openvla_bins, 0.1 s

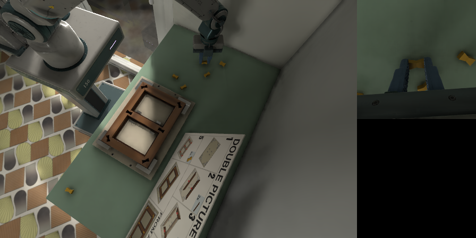R 113 -253 780, 1 34 94, 100 -1 -1, 23. Base. Camera 1522, -1 -33 -94

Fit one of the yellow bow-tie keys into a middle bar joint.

124 127 116 128 128 130 0 128 128 128
